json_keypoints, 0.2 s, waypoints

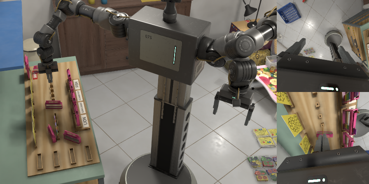R 201 -683 180, 0 -1 -100, -70 71 0, 2. L 409 433 572, 0 0 -100, 0 -100 0, 110. Base. Camera 1414 578 1439, -69 -37 -62, -49 87 2
{"right": {"points": [200.6, -681.7, 299.9, 208.2, -690.4, 179.9, 192.8, -674.7, 179.8]}, "left": {"points": [408.6, 432.4, 692.1, 408.6, 367.5, 572.1, 408.6, 497.5, 572.2]}, "base": [0.0, 0.0, 0.000]}

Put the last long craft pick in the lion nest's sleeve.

{"right": {"points": [207.3, -656.4, 334.7, 215.3, -665.6, 214.7, 198.7, -648.7, 214.7]}, "left": {"points": [408.8, 432.6, 692.1, 408.8, 367.7, 572.1, 408.8, 497.7, 572.1]}, "base": [0.2, -0.1, 0.000]}
